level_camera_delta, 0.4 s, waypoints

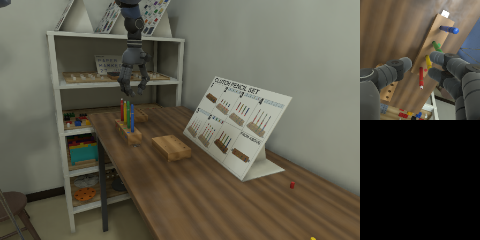R -179 214 989, 0 100 0, -65 0 -76, 28, tips 0 -25 177, 15 25 178, -15 25 178. Base. Camera 412, 2 32 95, 100 -5 0

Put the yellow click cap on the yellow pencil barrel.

R543495451500500500479t500509497i500493498m500492498 B500500500
